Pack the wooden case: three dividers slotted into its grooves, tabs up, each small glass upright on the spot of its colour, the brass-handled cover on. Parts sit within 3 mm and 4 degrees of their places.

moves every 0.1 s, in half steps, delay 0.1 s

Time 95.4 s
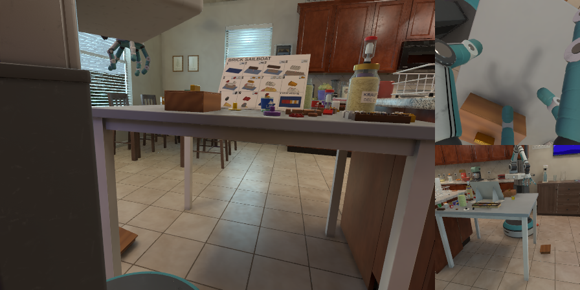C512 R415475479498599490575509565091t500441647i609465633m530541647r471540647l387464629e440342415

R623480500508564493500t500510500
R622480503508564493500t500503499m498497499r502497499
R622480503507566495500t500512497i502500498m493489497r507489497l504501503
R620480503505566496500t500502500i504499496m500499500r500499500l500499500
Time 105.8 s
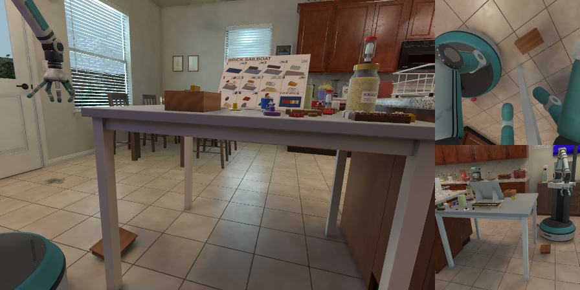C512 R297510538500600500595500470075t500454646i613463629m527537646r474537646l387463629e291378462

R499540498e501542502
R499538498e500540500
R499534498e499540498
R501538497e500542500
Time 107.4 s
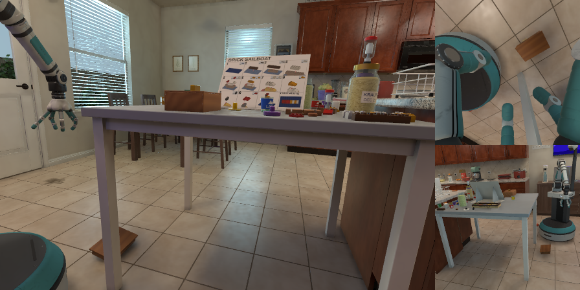C512 R297546537500600500595500470075t500454646i613463629m527537646r474537646l387463629e291415462

R501534497e499540498
R501526497e499538492
R499518498e500528494
R499512498e500518500
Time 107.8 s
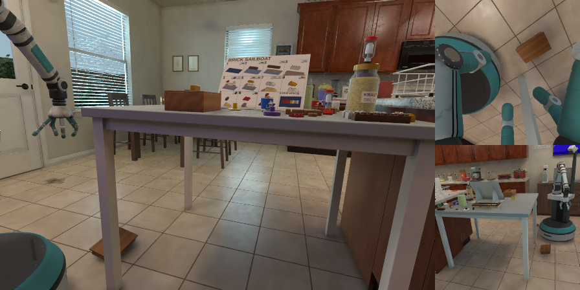C512 R297555537500600500595500470075t500454646i613463629m527537646r474537646l387463629e291425461

hold
hold
hold
hold
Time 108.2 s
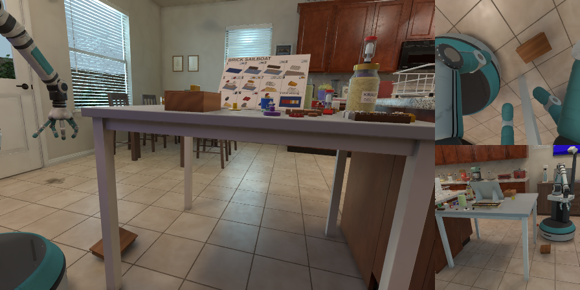C512 R297556537500600500595500470075t500454646i613463629m527537646r474537646l387463629e291426461

hold
R499504498
R499512498e501514502
R501518497e500522500
R502524499e499528498
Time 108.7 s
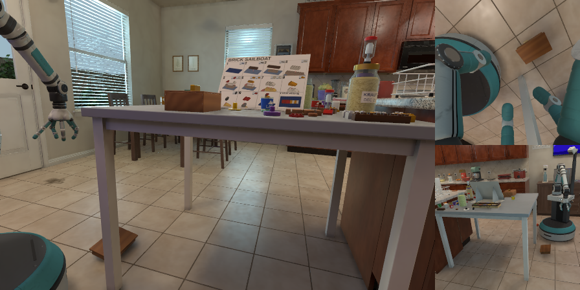C512 R297558537500600500595500470075t500454646i613463629m527537646r474537646l387463629e291427461

R500530500e500534500
R499538498e500540500
R499542498e499542503
R501548497e500544506
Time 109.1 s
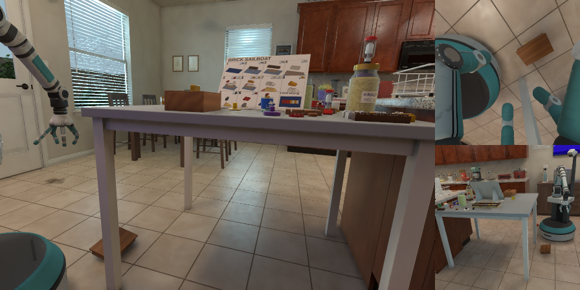C512 R297566537500600500595500470075t500454646i613463629m527537646r474537646l387463629e291434461

R501550497e501544508
R499544498e499542504
R499536498e500540500
R500536500e500540500
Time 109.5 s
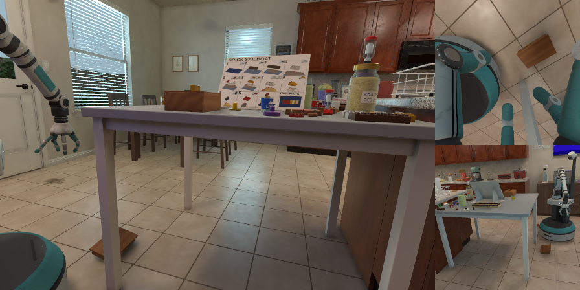C512 R297576537500600500595500470075t500454646i613463629m527537646r474537646l387463629e291443462

R500538500e501542502
R499540498e501542502
R501538497e500540500
R501538497e500540500
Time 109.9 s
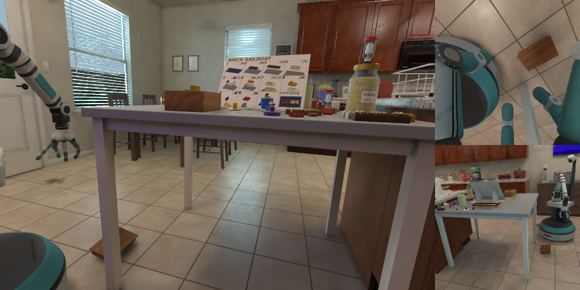C512 R297585537500600500595500470075t500454646i613463629m527537646r474537646l387463629e291452462

R499538498e500540500
R499538498e500540500
R500536500e500540500
R500540500e501542502
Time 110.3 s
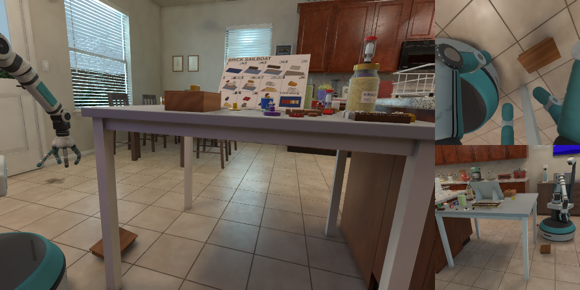C512 R297594537500600500595500470075t500454646i613463629m527537646r474537646l387463629e291461462

R499540498e500542500
R501542497e501542502
R501540497e501542502
R499538498e500542500
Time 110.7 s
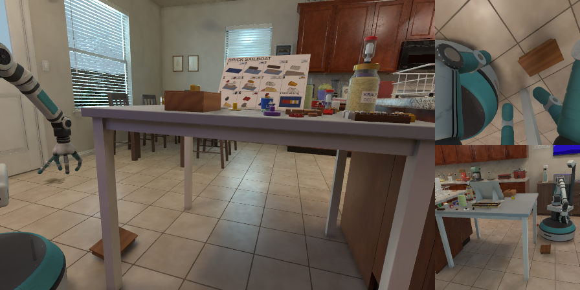C512 R297603537500600500595500470075t500454646i613463629m527537646r474537646l387463629e291470462

R500536500e499542498
R500538500e500542500
R499540498e500542500
R499540498e500542500
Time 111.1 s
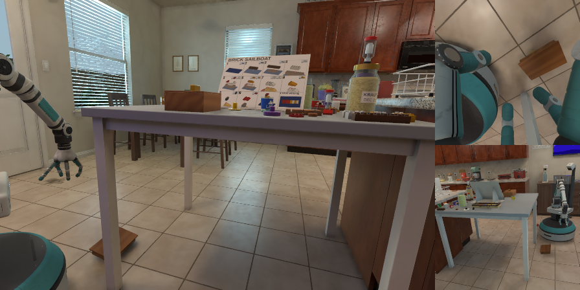C512 R297612537500600500595500470075t500454646i613463629m527537646r474537646l387463629e291479462

R500540500e501542502
R502542499e501542502
R501542497e501542502
R499540498e500542500
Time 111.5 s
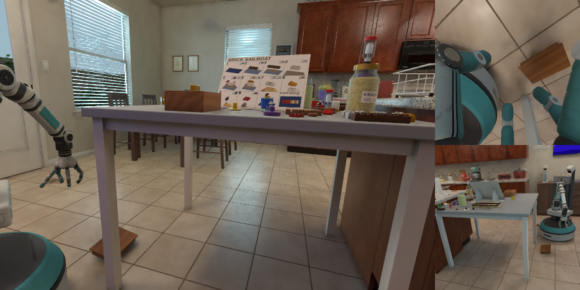C512 R297623537500600500595500470075t500454646i613463629m527537646r474537646l387463629e291491462

R500536500e499542498
R500540500e500544500
R499542498e501544502
R499542498e501542502
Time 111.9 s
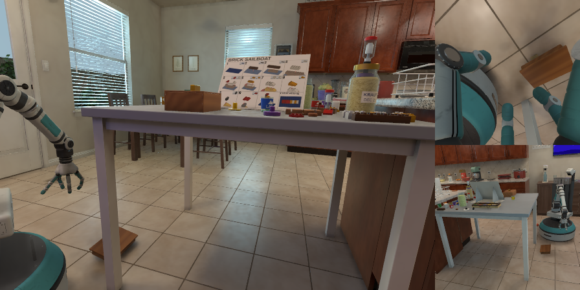C512 R297631537500600500595500470075t500454646i613463629m527537646r474537646l387463629e291498462

R500538500e500540500
R500538500e500542500
R499538498e499542498
R501534497e499540496
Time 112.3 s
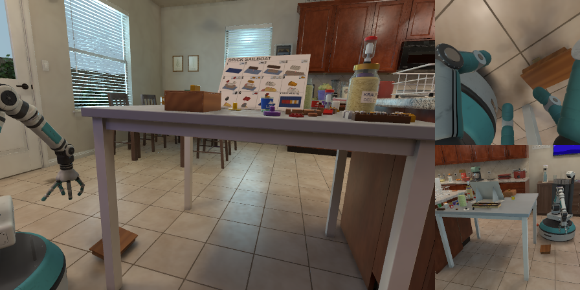C512 R297640537500600500595500470075t500454646i613463629m527537646r474537646l387463629e291507462

R502528499e500538494
R500520500e499528496
R500512500e500516500
R500506500e501506502
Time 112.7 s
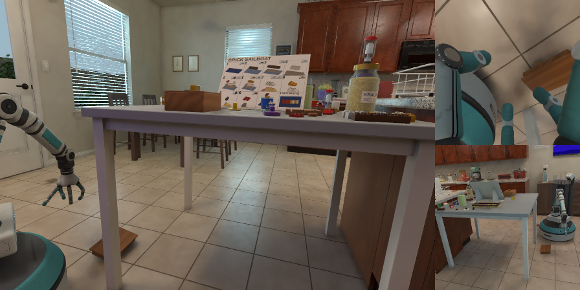C512 R297645537500600500595500470075t500454646i613463629m527537646r474537646l387463629e291515461

hold
R499500498
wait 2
R502500499
R506510500498500494500
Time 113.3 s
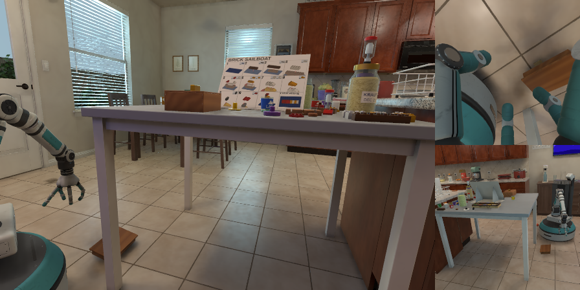C512 R297646537500600500595500470075t500454646i613463629m527537646r474537646l387463629e291515461

R511524502496500489500
R519542506496500482500
R527556509493500475500
R531564510492500471500
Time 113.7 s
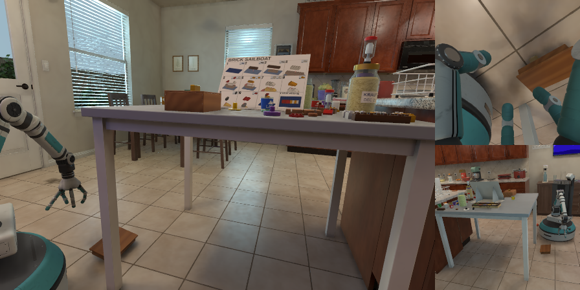C512 R302655538513599496595487470075t500454646i613463629m527537646r474537646l387463629e290520470

R533566509492500471500
R531564508492498471500
R531564508494498470500
R531564508494500470500
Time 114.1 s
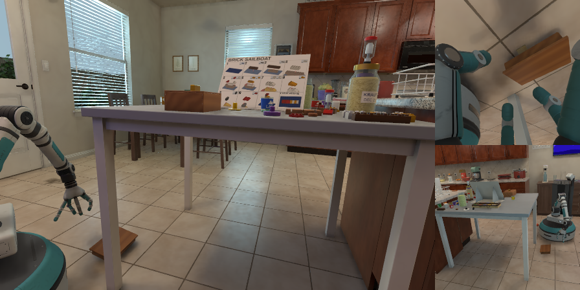C512 R308667540531594490590467472075t500454646i613463629m527537646r474537646l387463629e289528480

R531564508492500471500
R532564507492500473500
R532566507492500473500
R531566508492498471500
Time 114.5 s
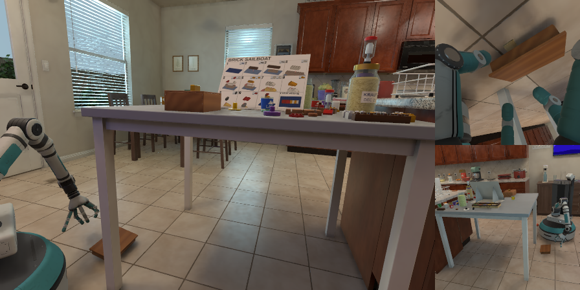C512 R317684542552584483580445475075t500454646i613463629m527537646r474537646l387463629e286546497

R531564508492498471500
R531562508494500470500
R529560509494500472500
R524548506494498479500
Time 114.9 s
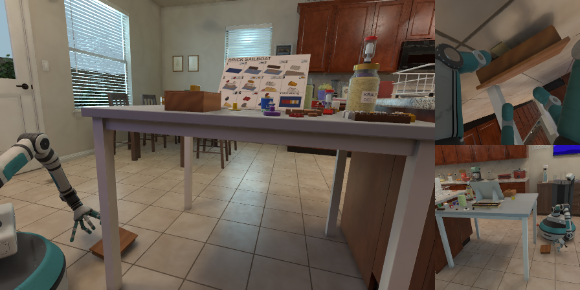C512 R323696544567571479568430479075t500454646i613463629m527537646r474537646l387463629e284560505

R517534505495498485500
R511524502498500490500
R509518501499500492500
R505508502
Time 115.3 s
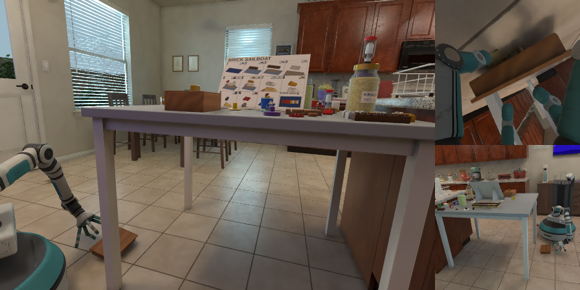C512 R327703545574563477560422481075t500454646i613463629m527537646r474537646l387463629e283574510

hold
hold
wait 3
R501498502
hold
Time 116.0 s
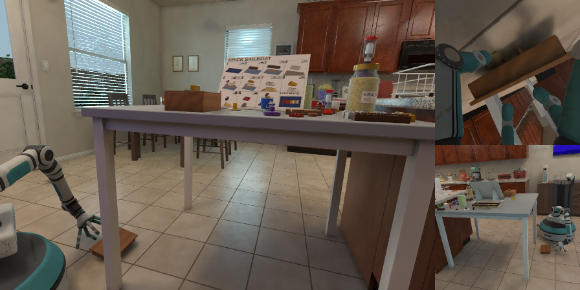C512 R328704545575562477559421482075t500454646i613463629m527537646r474537646l387463629e283576510

hold
hold
R497484499496496501500t500498500m502502500r498502500
R496468499490492502500
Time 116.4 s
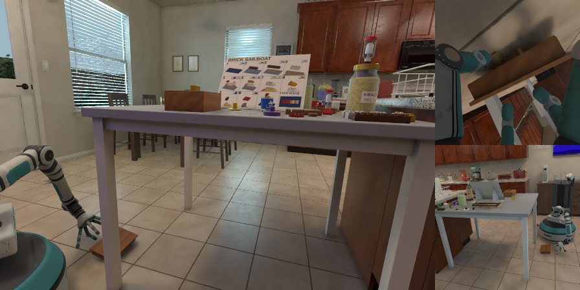C512 R328704545575562477559421482075t500454646i613463629m527537646r474537646l387463629e283576510

R494460500477480506500
R494462500463468509500
R496468499453462513500
R497476499450460514500
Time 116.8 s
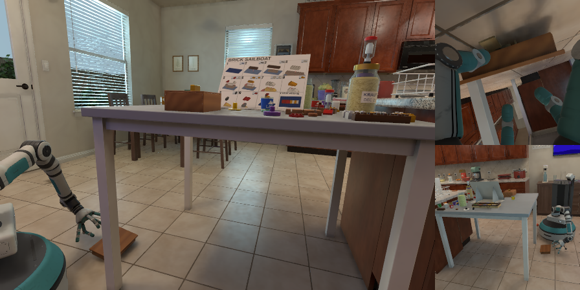C512 R326695545576561478565425517079t500453646i613463629m528539646r472539646l387463629e282569508

R498482501448460515500
R497486499448458515500
R497488499448458515500
R499490498448458515500
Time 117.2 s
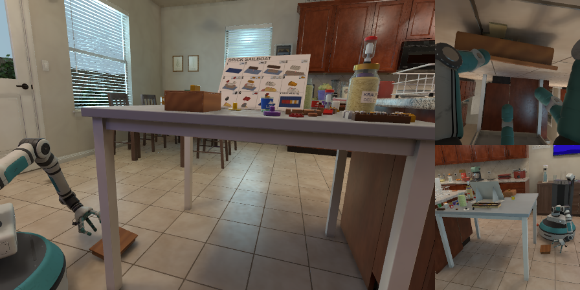C512 R326693545576561478561445557079t500453646i613463629m528539646r472539646l387463629e282567508

R500492500448460515500
R500494500450460514500
R500496500450458514500
R499498498448458515500
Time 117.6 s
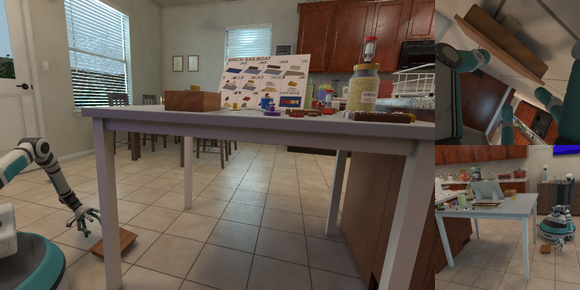C512 R326691545577560478542480589079t500453646i613463629m528539646r472539646l387463629e282566507

R501500497448458515500
R501502497448458515500
R502502499448460515500
R502504499448460515500
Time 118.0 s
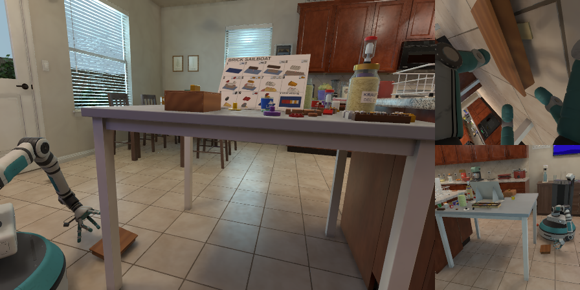C512 R326692545577560478511521597079t500453646i613463629m528539646r472539646l387463629e282566507

R503506497448458515500
R503508497448458515500
R504510499448460515500
R506514498449460512500
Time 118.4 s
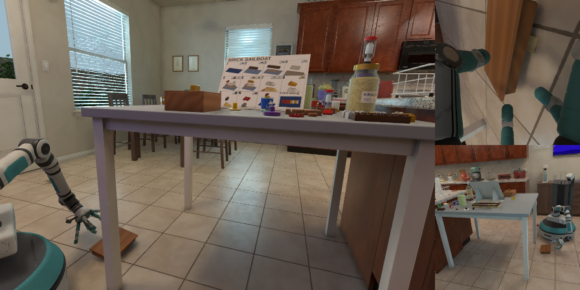C512 R326694544577560478479556580079t500453646i613463629m528539646r472539646l387463629e282567508

R505518496449458512500
R507522495450458514500
R509530497452462513500
R509538497459468510500
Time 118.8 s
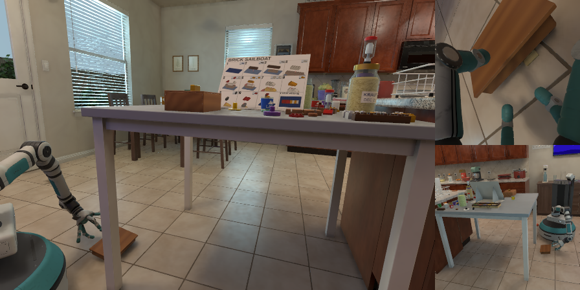C512 R328698544578559479452577542079t500453646i613463629m528539646r472539646l387463629e282570509

R507538495475480507500
R505530496490490502500
R504516499
R500504500500500500500
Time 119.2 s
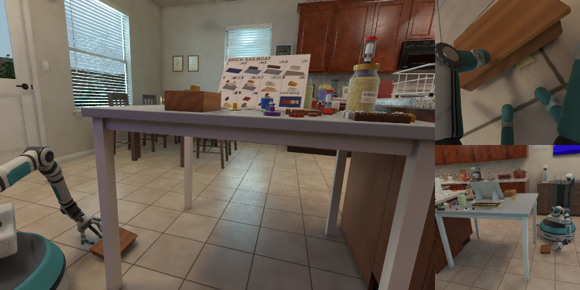C512 R330707543578559479445581522079t500453646i613463629m528539646r472539646l387463629e283578511

hold
hold
R513500495
R526504491
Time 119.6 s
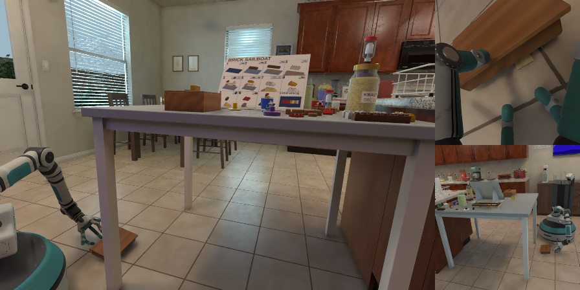C512 R330707543578559479445581522079t500453646i613463629m528539646r472539646l387463629e283578511

R538506488
R542508487
R540508488
R538506486
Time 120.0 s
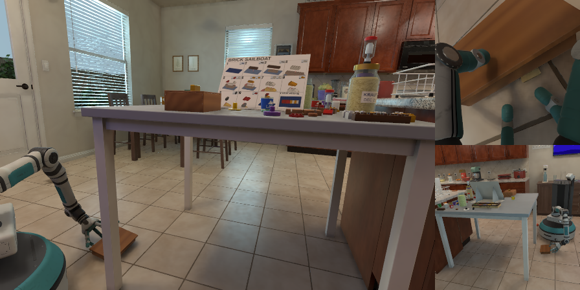C512 R338708540578559479445581522079t500453646i613463629m528539646r472539646l387463629e288579511

R531506491500500500500
R525504493
R521502494
R523502492
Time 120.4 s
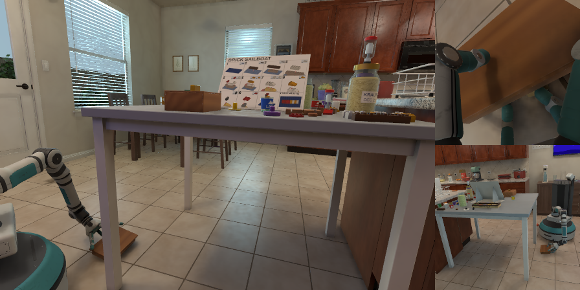C512 R345710539578559479445581522079t500453646i613463629m528539646r472539646l387463629e294579511

R521502493
R515500495
R509496497501500502500
R506492498499500504500m499500500
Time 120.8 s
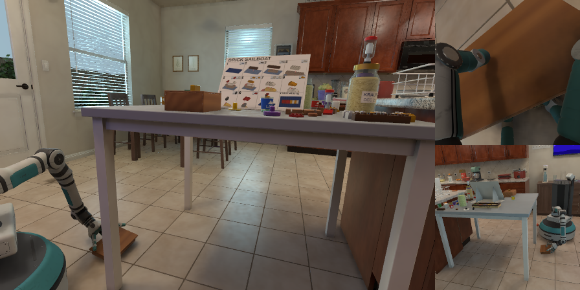C512 R348711537578559479445580522079t500453646i613463629m528539646r472539646l387463629e296580511

R506488500498500507500t500503500i499500501m498498500r502498500l501500501
R506484500497498510500t500501500i499500500m499499500r501500500l500500499
R506482500498498513500t500502500m499499500r501498500l500501500
R509484501499498515500t500505499i498501502m498496499r503495499l502501502
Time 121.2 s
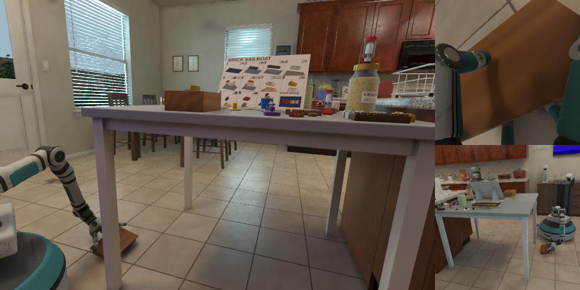C512 R350708537574563479440577520078t500454646i612464630m527538646r472539646l388463630e298576510

R513480500502500516500t500509498i497501503m495493498r505492498l504501503
R513476495504500516500t500509498i495502504m495493498r506491498l506502505
R515474495506500517500t500507498i494502505m495494499r505492498l506502505
R517474494507500519500t500496502i506498495m502502502r498501501l493498493
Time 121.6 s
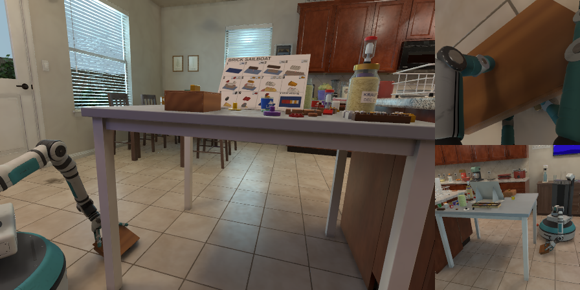C512 R352705537566572480431569521063t500463644i606465635m523533645r477534645l396466637e302568507

R521472494505500519500t500493502i507498494m503504502l493498494
R521474494505500519500t500494502i505499496m503504502r497503502
R523476494507500521500t500498501i504499496m502502501r498500501
R524478491507500521500t500501501m500499501l494498494
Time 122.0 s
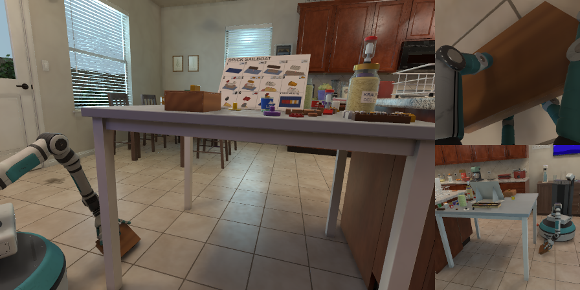C512 R356700536555582483422557524071t500458646i610464632m525536647r475536647l393466635e309559502

R523482492507502519500t500502500i502499498m499497500r500497500
R523484492504502518500t500506498i500500499m496494498r503494498l496498496
R521486494504500516500t500509497i497501502m494491497r505491498l501500500
R521488494505500513500t500500501i503499497m500499500r501498500l495498495
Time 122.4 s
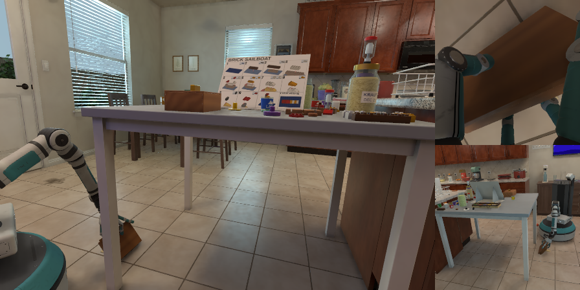C512 R361697534543589487414545526064t500461646i609465632m523533646r476533646l392465634e315552496

R519490493504500511500i502499498m501501501
R517490494504500511500t500495502l491497492
R511492496503500509500i504499496m501501500
R509494497502500506500i506498494l496499496
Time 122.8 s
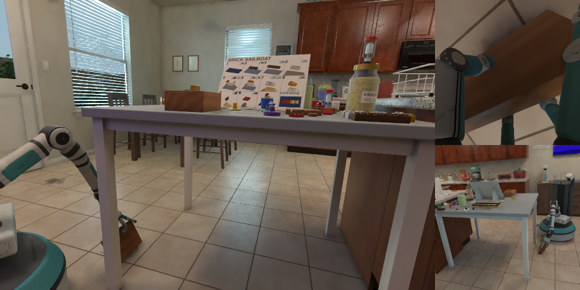C512 R364695533535593490411536527064t500460647i608465634m523532647r477532647l390464632e320549493

Ri505498495
hold
R500498500i502499498
hold
Rt500503500i504499496m499499500r501498500
Rt500506500m497496500r503496500
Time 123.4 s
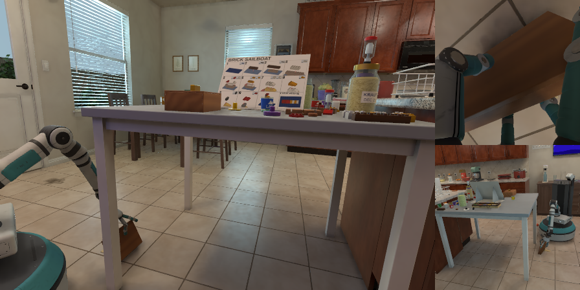C512 R365695533533594490410535527064t500460647i608465633m524533647r477532647l387463629e321549491

R502496499
Rt500506500m497496500r503496500
R504496499t500506500m497496500r503496500
R501496497t500506500m497496500r503496500
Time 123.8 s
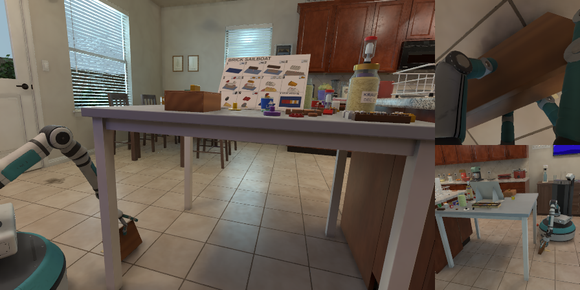C512 R366694533533594490410535527051t500468647i609465633m520528647r480528647l387463629e321549491

Rt500506500m497496500r503496500
Rt500506500m497496500r503496500
Rt500506500m497496500r503496500
Rt500501500m499498500r503496500
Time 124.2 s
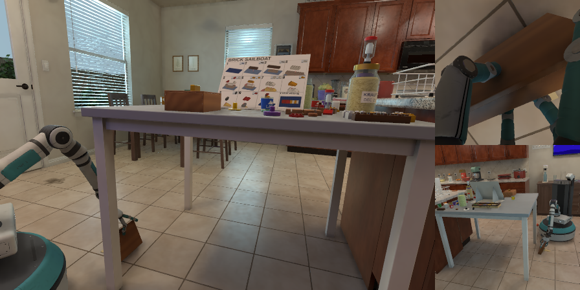C512 R366694533533594490410535527042t500473647i609465633m518525647r483524647l387463629e321548491

Rt500502499r500499500
R500498500501500502500t500510495i503499498m496493497r504494497l503501503
Rt500519490i499500500m491487493r507489493l505502505
Rt500523487i496501503m489483490r510484490l506502505
Ri494502505m491485492r508486492l506502505
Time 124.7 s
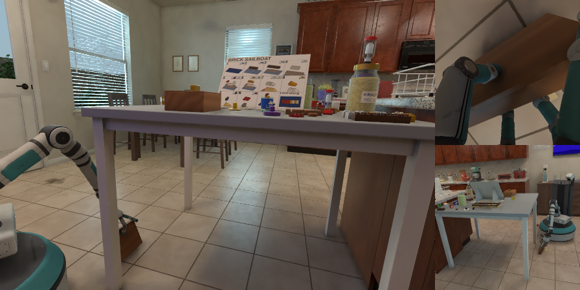C512 R366694533533594490410534527035t500476646i609464632m515522646r486521646l389464631e322548491

Rt500515491i494502505r504491496l506502505
Rt500514493i494502505m497492497r501494499l506503505
Ri494502504m498493498
R500492500i494502504m498493498r500494499l506503505
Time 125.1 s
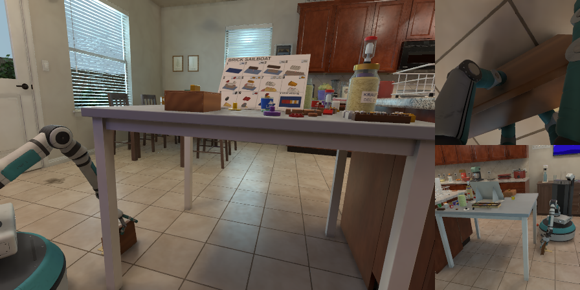C512 R366694533533594490410535528017t500485642i603466638m509515642r492514641l394464635e321548491

R500484500t500513493m498491497r501493497l506503504
R498474501i495502503m497491496r502492497l506503504
R492466503t500511494r501492497l506504504
R473470508503498508500m498493497r501494498l506503504
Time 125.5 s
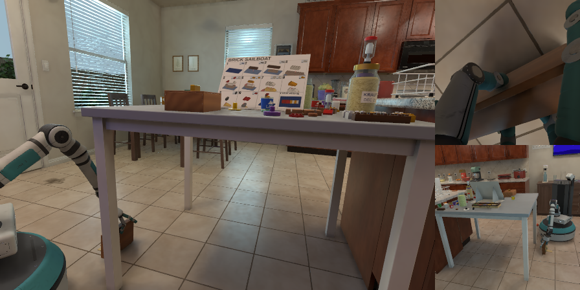C512 R366692533533594490410534528011t500488642i597468641m509512641r493512641l400466639e321546490

R451474511505498513500t500511493i497501501m497493497l506503504
R437480514505496515500t500512493m497492497r500494499l506503504
R429486515506496517500i497501501l506503503
R427492516504496518500i496501502r501493498
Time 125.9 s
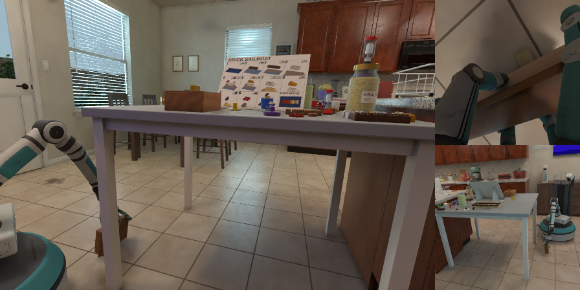C512 R356687535526596493407527527010t500488643i592470644m508512642r493511641l405468642e317541488

R427490516506496517500t500513492m497491496r502492497
R427490516507496519500t500514491i498501501r502491496l504503502
R427490516507496519500l503503502
R427492516507496519500
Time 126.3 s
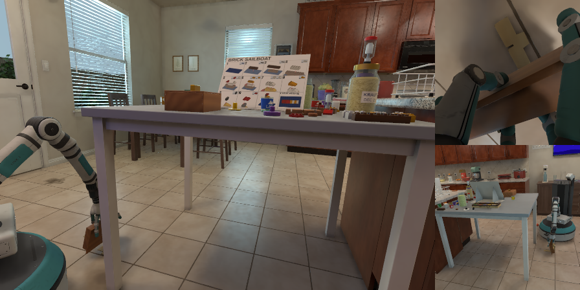C512 R340686539514599498404514525010t500488643i590470645m508512643r493511642l408468643e312538487

R427494516506498517500
R426498514506498517500
R428500513506500517500
R429500515506500517500
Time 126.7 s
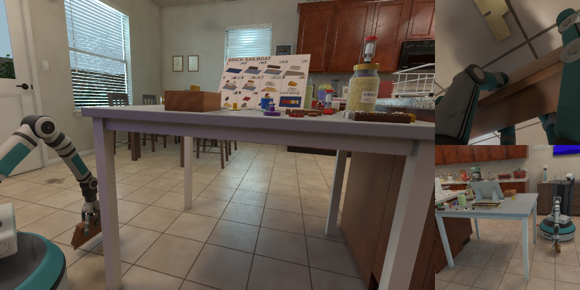C512 R323686542502600502403501523010t500488644i589470645m508512643r493511642l409468643e307537488

R427500516506500517500
R426502514504500518500m497491495r500491497
R426502514504500518500
R426502514506500517500
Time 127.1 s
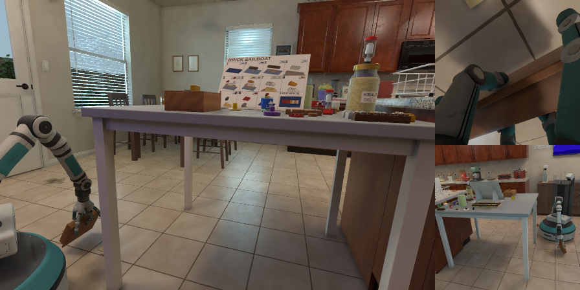C512 R305687546489599506403488523010t500488644i589470645m508512643r493511642l409468643e301538490

R431502514505500515500
R443508512505500513500
R457516509504500511500
R474516505503500508500
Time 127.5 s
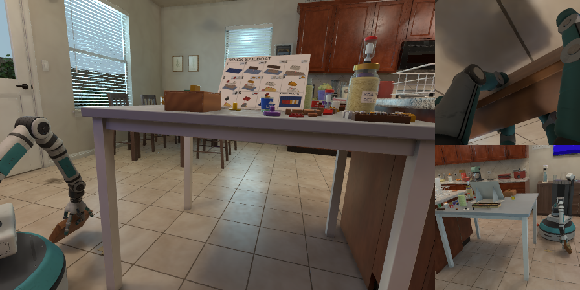C512 R291689549479597509405478522010t500488644i589470645m508512643r493511643l409468643e297540493

R491512503
R498504501
R500498500501500504500
hold
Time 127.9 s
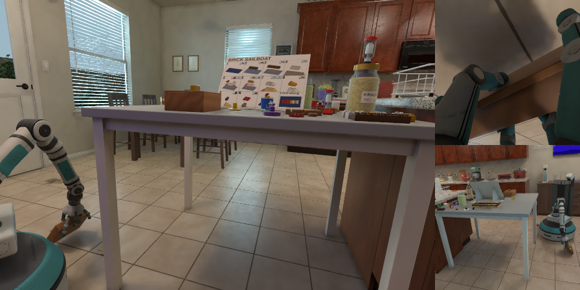C512 R288692549477597510406476522010t500488644i589470645m508512643r493511643l409468643e297542494

hold
R499510498
R499522496502500499500
R499524496504500499500
